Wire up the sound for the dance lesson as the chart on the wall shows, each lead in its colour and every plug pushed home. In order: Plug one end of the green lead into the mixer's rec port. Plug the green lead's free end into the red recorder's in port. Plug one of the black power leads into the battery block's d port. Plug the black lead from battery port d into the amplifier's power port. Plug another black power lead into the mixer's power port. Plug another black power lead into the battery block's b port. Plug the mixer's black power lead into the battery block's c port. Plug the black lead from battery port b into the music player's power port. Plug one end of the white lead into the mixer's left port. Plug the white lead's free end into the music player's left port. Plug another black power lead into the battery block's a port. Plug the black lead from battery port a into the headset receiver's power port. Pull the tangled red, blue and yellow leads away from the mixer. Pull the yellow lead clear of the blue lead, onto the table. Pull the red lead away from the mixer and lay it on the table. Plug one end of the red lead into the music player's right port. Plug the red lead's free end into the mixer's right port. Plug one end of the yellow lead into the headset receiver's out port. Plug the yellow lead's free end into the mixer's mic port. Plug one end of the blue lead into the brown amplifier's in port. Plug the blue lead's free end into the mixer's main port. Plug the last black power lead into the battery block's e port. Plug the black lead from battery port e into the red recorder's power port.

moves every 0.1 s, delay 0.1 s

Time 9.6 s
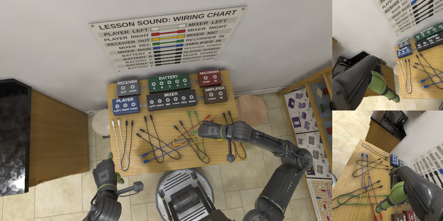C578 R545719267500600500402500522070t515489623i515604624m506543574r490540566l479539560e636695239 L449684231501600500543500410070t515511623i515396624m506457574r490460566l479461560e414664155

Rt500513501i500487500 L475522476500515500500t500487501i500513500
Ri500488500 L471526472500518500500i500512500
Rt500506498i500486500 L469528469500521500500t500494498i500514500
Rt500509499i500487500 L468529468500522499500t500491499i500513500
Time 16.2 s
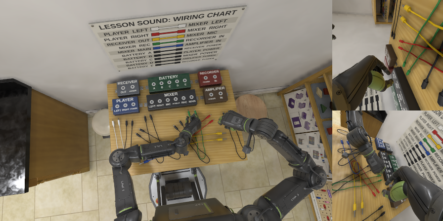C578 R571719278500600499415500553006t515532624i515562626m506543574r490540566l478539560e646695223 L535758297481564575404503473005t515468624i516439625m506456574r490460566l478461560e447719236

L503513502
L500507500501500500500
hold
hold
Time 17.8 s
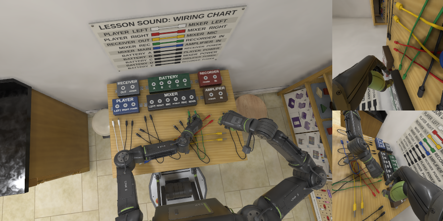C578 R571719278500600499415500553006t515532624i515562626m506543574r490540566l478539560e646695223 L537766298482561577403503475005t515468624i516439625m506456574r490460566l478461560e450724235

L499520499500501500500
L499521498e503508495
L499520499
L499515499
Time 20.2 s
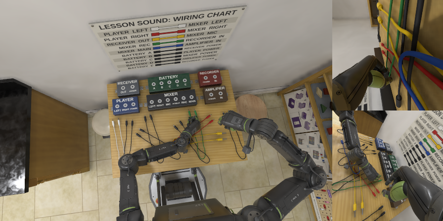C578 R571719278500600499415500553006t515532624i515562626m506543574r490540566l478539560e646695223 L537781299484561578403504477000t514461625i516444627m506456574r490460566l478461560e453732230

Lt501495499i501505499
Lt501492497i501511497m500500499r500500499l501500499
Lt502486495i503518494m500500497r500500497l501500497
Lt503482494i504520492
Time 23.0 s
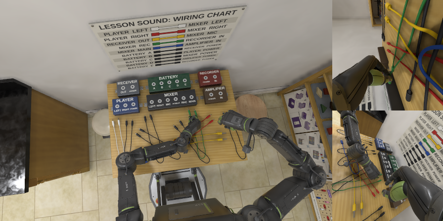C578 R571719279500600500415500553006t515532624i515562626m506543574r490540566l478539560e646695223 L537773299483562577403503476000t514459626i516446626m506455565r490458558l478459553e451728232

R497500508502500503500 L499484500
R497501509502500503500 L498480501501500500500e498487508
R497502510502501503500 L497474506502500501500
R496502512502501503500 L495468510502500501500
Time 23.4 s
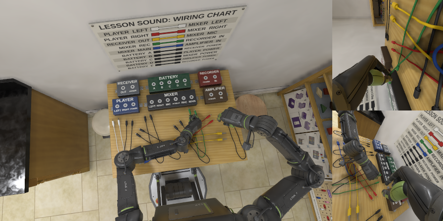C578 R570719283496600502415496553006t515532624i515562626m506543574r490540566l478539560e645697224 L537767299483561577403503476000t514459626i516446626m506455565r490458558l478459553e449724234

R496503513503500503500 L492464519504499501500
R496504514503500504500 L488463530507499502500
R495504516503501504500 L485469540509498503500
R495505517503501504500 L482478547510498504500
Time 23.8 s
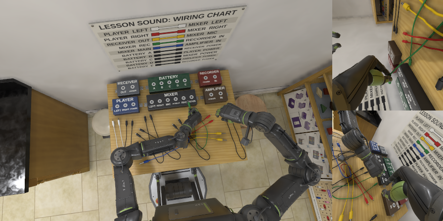C578 R568721289491599505416489553006t515532624i515562626m506543574r490540566l478539560e644699226 L533752308481556581403503476000t514459626i516446626m506455565r490458558l478459553e448715239

R495506518504500505500 L482488549510498504500t502489496i502514495e508490506
R495506518504500505500 L482496547511498504500t502487496i503515495l500499499e512497504
R495506518504501505500 L486501538510499504500t502486495i503517494m500500499r500499499
R495506518504501505500 L488503529507499502500t502484494i503518493
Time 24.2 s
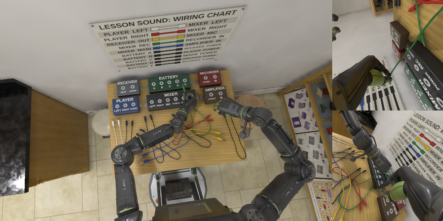C578 R566724298484598510417481553006t515532624i515562626m506543574r490540566l478539560e641702228 L526746330475542588404501473000t514459626i516446626m506455565r490458558l478459552e451711241

R495507517503500505500 L491500517502498500500t502482494i503519493
R495507517503500505500 L491494506496495499500t502484495i503517494m500500499r499500499l500500499
R494507518504501505500 L492490498490492497500t502489497i502513496
R494507518504501505500 L490491495485490495500l501500500
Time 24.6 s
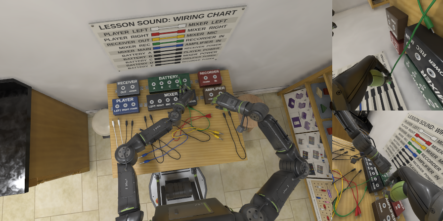C578 R564727307476596515419472552006t515532624i515562626m506543574r490540566l478539560e638706230 L521746338471539587405500469000t514459626i516447626m506455563r490457557l478458551e454711242

R495508518504501505500 L488491494481487492500m500500501r500500501
R495509517503501504500 L487491493479484489500t502487496i503515495
R495508517503501504500 L489491491477483487500t502486495i503516494r500499500
R495508518504501505500 L491493489477482486500t502487496i502515495m500500499
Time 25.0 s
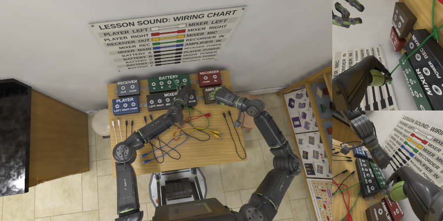C578 R562731315469593520422464552006t515532624i515562626m506543574r490540566l478539560e634711233 L516743336463564567413501451000t514459626i516446626m506455564r490457557l478458551e454702244

R495509518504500505500 L494494488478482484500t501485495i501516494
R495509517504500504500 L496495488479482482500t502487496i502515495r500500499l500500499
R495508517504501505500 L499495489480481480500t502488497i502513496e507497502
R495509517503501505500e485509508 L501497490482481479500t502489497m500500501r500501500l500500501e505499501
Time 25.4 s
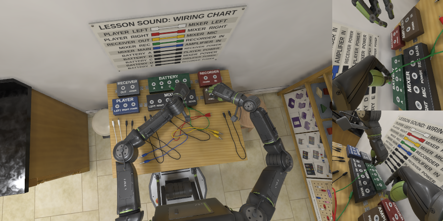C578 R559735324463589524425455549006t515532624i515562626m506543574r490540566l478539560e629716236 L514742330469589532429500430000t514459626i516446626m506455563r490457557l478458551e456699245

R495510516503501504500e484508509 L503498492484482479500r500501501
R494510516504501504500e483509509 L504500494485482477500m500500502
R494511515503500504500e481511508 L506502496487482476500r500500501l501501501
R496509514503500504500 L506503498488482476500
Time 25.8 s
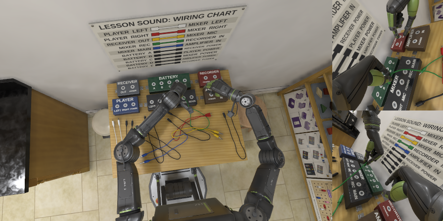C578 R557740332457585529429448548006t515532624i515562626m506543574r490540566l478539560e622720239 L517742325497600502451500413000t514459626i516446626m506455564r490458557l478458552e457700245

R496508512503501503500 L507504500490482475500
R496508511502501503500 L507507503493482475500
R497507509502500502500 L506508504495484477500
R497507508502500502500 L504509504496487480500
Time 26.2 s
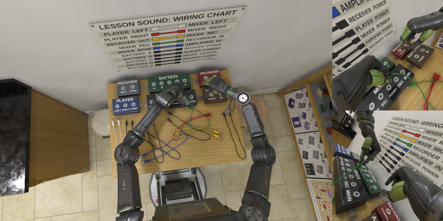C578 R556744338452582532433442546006t515532624i515562626m506543574r490540566l478539560e615724242 L522744326535593492477500403000t514459626i516446626m506455565r490458558l479459553e455708243

R497507507502501502500 L502510504498490484500
R498507505 L501511503499492489500
R499506503501500501500 L500511501500495493500
R498506501 L501510500500497495500
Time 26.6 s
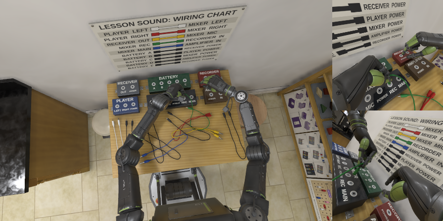C578 R555748342450579534435439545006t515532624i515562626m506543574r490540566l478539560e610726244 L524749329557582496493499400000t514459626i516446626m506455565r490458558l479459553e455716240

R498504500 L500507500
hold
hold
hold
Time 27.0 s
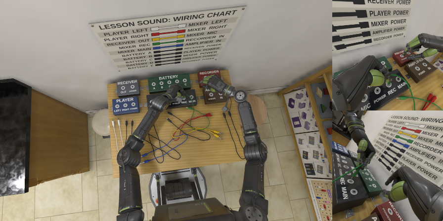C578 R555750343449579535435438544006t515532624i515562626m506543574r490540566l478539560e608726244 L524752329561579497496500400000t514459626i516446626m506455565r490458558l479459553e456719239

hold
hold
hold
R498498498 L499498497
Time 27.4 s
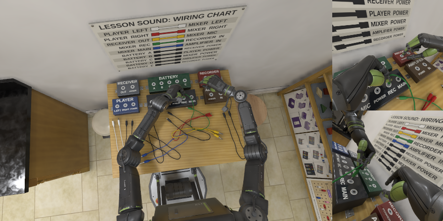C578 R555750343449579535435438544006t515532624i515562626m506543574r490540566l478539560e608726244 L525752329561579497496500400000t514459626i516446626m506455565r490458558l479459553e456718239

hold
R499498498
hold
hold
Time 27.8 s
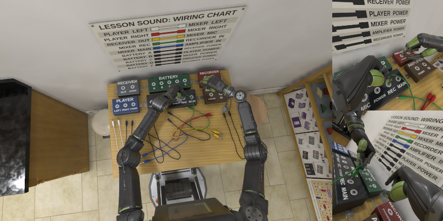C578 R554750343449579535435439544006t515532624i515562626m506543574r490540566l478539560e608726244 L525752329561579497496500400000t514459626i516446626m506455565r490458558l479459553e455719239

R499498494500505500500 L500499499
R498498488500510500500 L500500500
R498499482500513499500
R496498479500515500500 L499499499
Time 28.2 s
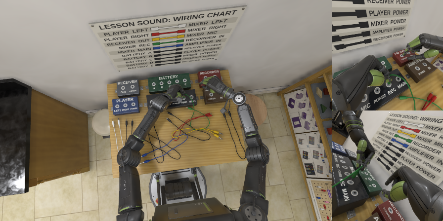C578 R554750341452579538438439549006t515532624i515562626m506543574r490540566l478539560e612728240 L525753329561579497496500400000t514459626i516446626m506455565r490458558l479459553e456719239

R495497481501514500500 L499499499
R495498484501510501500
R495497486500508501500 L499499500
R493499486499508501500 L499500500
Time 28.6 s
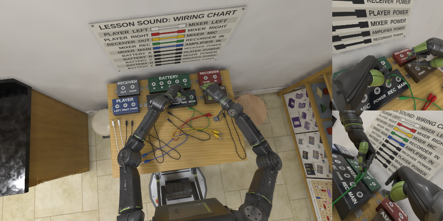C578 R553750334461579547449439560006t515532624i515562626m506543574r490540566l478539560e624726233 L525753329561579497496500400000t514459626i516446626m506455565r490458558l479459553e456719239

R495498487500509501500
R496499484500512500500
R497498481500515499500 L499499499
R498499482500515499500 L499500500
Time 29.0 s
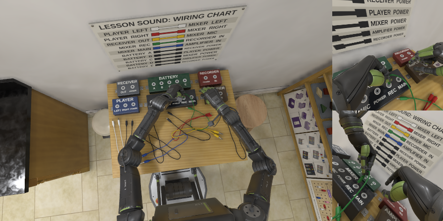C578 R551750328467579552458438567006t515532624i515562626m506543574r490540566l478539560e620737226 L525753330561579497496500400000t514459626i516446626m506455565r490458558l479459553e457718239

R499499486500513500500 L499500500
R499499491500508500500
hold
hold
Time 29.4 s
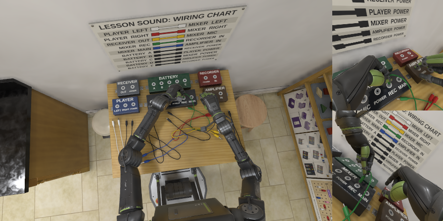C578 R551750323477579557471438573006t515532624i515562626m506543574r490540566l478539560e609750217 L525754330561579497495500400000t514459626i516446626m506455565r490458558l479459553e457718239

hold
hold
L499499498
L500500497
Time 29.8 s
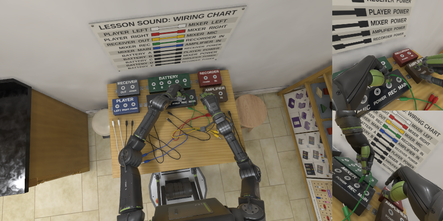C578 R551750323477579557471438573006t515532624i515562626m506543574r490540566l478539560e609750216 L525754330561579497496500400000t514459626i516446626m506455565r490458558l479459553e457718239

hold
L499501498
L499502499
L499503498
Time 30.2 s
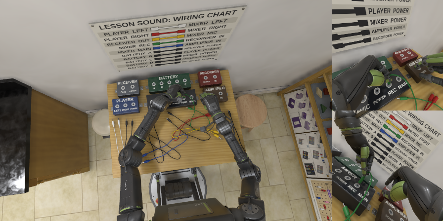C578 R551750323477579557471438573006t515532624i515562626m506543574r490540566l478539560e609750217 L525755330561579497496500400000t514459626i516446626m506455565r490458558l479459553e457719239

L499502498
L499502497
L499501497
hold
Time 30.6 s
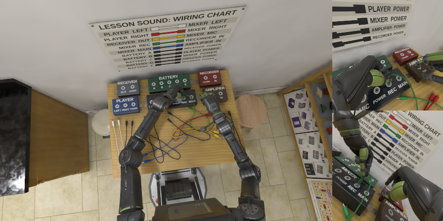C578 R551750323477579557471438573006t515532624i515562626m506543574r490540566l478539560e609750217 L525756330561579497496500400000t514459626i516446626m506455565r490458558l479459553e458720239

hold
hold
L499500499
L499502499t502489496
L499504498t502487496i503515495m500500499
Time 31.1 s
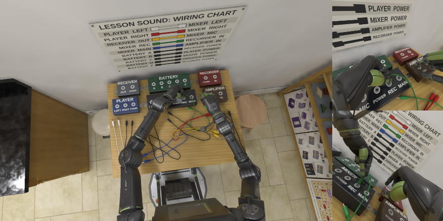C578 R551750323477579557471438573006t515532624i515562626m506543574r490540566l478539560e609750217 L525756330561579497496500400000t514459626i516446626m506455565r490458558l479459553e457720239

L499506497t502486495i503516494r500499499l500499499
L498507497500500500500t502484495i503517494
L498509498t501485495i501516494m500500499
L499508499t500489496i500513495m500500501r500501500
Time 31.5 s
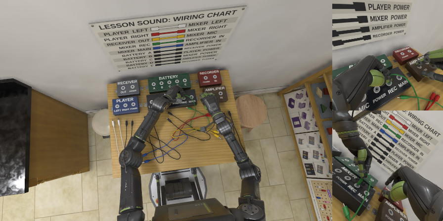C578 R551750323477579557471438573006t515532624i515562626m506543574r490540566l478539560e609750217 L524758329561579497496500400000t515459626i518447626m506455564r490457557l478458552e458721238

L499509498m500501502r500501502l501501502
L499511497m500501503
L499513497r500501502
L499514498m500500502l500500501
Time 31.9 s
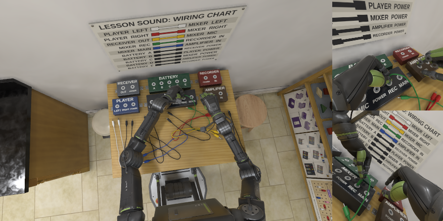C578 R551750322477579557471438573006t515532624i515562626m506543574r490540566l478539560e609750217 L525759330562579498496501400000t514459625i516447626m506456566r490458559l479459553e458721238

L499514498r500500501
L499515498r500500501
hold
hold
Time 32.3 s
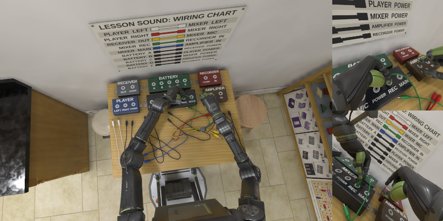C578 R551749322477579557471438573006t515532624i515562626m506543574r490540566l478539560e609750217 L525760330562578498496501400000t514460625i517448626m506456568r490458560l478459554e459721238

hold
hold
Ll501501501
hold
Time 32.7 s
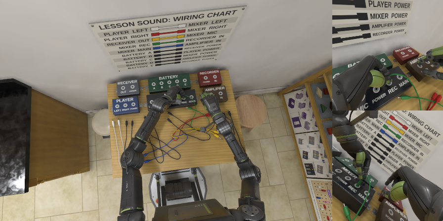C578 R551749322477579557471438573006t515532624i515562626m506543574r490540566l478539560e609750217 L525760330562578498496501400000t514460625i517448626m506456568r490459560l478459554e459721238

hold
hold
hold
hold
hold
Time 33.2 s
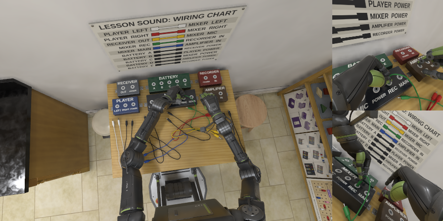C578 R551749322477579557471438573006t515532624i515562626m506543574r490540566l478539560e609750217 L525760330562578498496501400000t514460625i517448626m506456568r490459561l479460555e459721238

hold
hold
R500495500 L498509497e498500500
R501491498499499499500 L498504497t501488497e496498500
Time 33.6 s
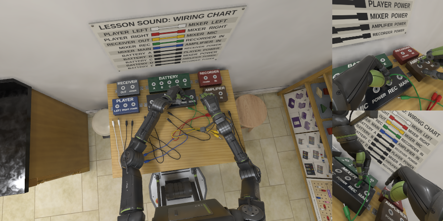C578 R551749322477579557471438573006t515532624i515562626m506543574r490540566l478539560e609750217 L525760330562578498496501400000t514460625i517448626m506456568r490459561l479460555e459721238

R502488496498498499500 L499501498t501493498i501505498m500500502r500500501l500500501
R502487493497497499500 L499499498t501504499i499495500m500500505r500500502l500500502
R503485490497496499500 L499499497t501511499i498488500m500500506l500501503
R504485488496496498500 L498498498t501512499i498487500r500500502
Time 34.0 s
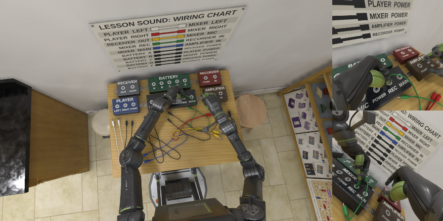C578 R552745320476581554468441574006t515532624i515562626m506543574r490540566l478539560e613747218 L525759330561579497496500400000t514462625i517446625m506456571r490459562l479460556e458720238

R505485486495495497500 L495493498i499490500r500500502l500500502
R505484484494493497500 L493488499i500496500r500500502l500500502
R506484482493492497500 L490485499t500501500r500500502
R507485481493492496500 L488482498t500498500i500502500r500501502
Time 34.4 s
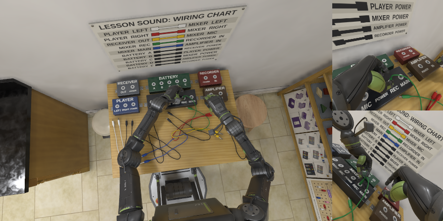C578 R555739314476586545459449576006t515532624i515562626m506543574r490540566l478539560e621740220 L522757330561579497496500400012t515472624i515434626m506456574r490459565l478461559e456720238

R507486481493492495500 L486480495500501501500t500494499i500505499m500500499r500501501
R507485481493492495500 L485479492500503503500t500496500i500503500m500501500
R507486480493492496500 L478477486501506505500t500496499i500504499
R507486480493491495500 L471476480501509507500t500500501i500500501m500500501
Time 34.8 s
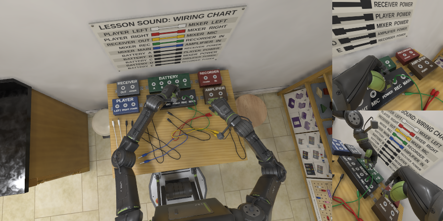C578 R558733306477592533447460575006t515532624i515562626m506543574r490540566l478539560e630731222 L516749327558581496493500400006t515468624i515438625m507457574r490460566l478461560e450717238

R507487481493491495500 L463476474501511510500t500497499i500504499m500500499l500500499
R507487480493492495500 L458475471502512511500t500502500i500499500m500499500l501500500e461484489
R507488480494492494500 L455476469502513511500t500501500
R507488480494492494500 L455478468503513512500t500502501m500500501
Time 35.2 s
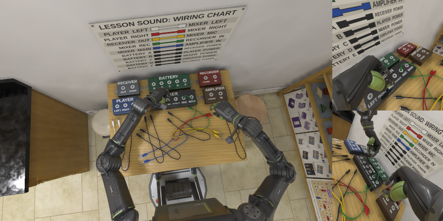C578 R562728297481596521435472571006t515532624i515562626m506543574r490540566l478539560e636722223 L500739316545589490477501403004t515467624i516440625m507456574r490460566l479461559e434713234

R507489480494492494500 L455479468503513512500
R507489481494492494500 L455479468503514511500
R506489481494492494500 L455480468504514511500
R505490482495492494500 L454481468505514511500
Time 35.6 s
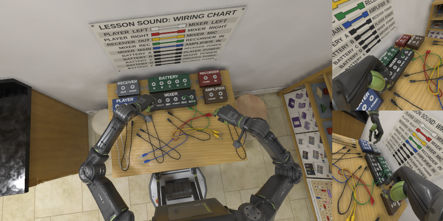C578 R566724288488599510425485564006t515532624i515562626m506543574r490540566l478539560e639716224 L480730302526596489459500409006t515468624i516438625m507456575r490460566l479461560e419707226

R505492484496493494500 L454482468506513511500
R505493486496494495500 L455482468506513510500
R504493487497495496500 L459484470505512509500e476487471
R503494489497496496500 L464487474505511508500e480487473
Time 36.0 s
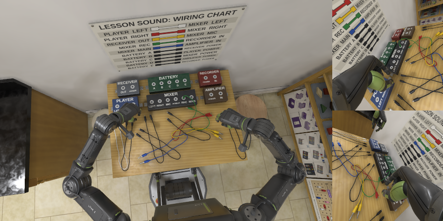C578 R568721281496600503418495557006t515532624i515562626m506543574r490540566l478539560e640712225 L460723289509599494442501418006t515468624i516438625m507456575r490460566l479461560e406702213

R503495491498497497500 L472489479504509506500
R502496493498497498500 L479492484503507504500
R502498496 L489496491
L497498497500501501500
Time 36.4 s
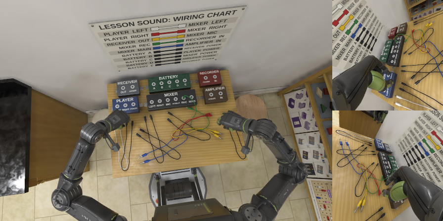C578 R570719278500600500415500553006t515532624i515562626m506543574r490540566l478539560e640710226 L448719281500600500433500426006t515468624i516438625m507456575r490460566l479461560e399697202

hold
hold
hold
hold
R500499498
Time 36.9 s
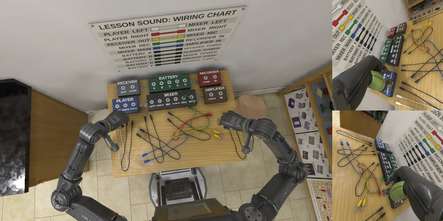C578 R570719278500600500415500553006t515532624i515562626m506543574r490540566l478539560e640710226 L448719281500600500433500426006t515468624i516438625m507456575r490460566l479461560e399697202

L501500499
hold
hold
hold
B500497495
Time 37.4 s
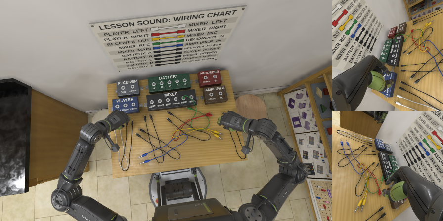C578 R570719278500600500415500553006t515532624i515562626m506543574r490540566l478539560e640710226 L448719281500600500433500426006t515468624i516438625m507456575r490460566l479461560e399697202

B500488482
B500476464
B500466449
B500461441
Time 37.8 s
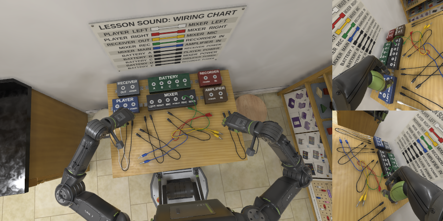C578 R579719276500600500418500558006t515532624i515562626m506543574r490540566l478539560e648710220 L457720285501600500429500429006t515468624i516438625m507456575r490460566l479461560e406697210

B500460441
B500465447
B500474459
B500485477
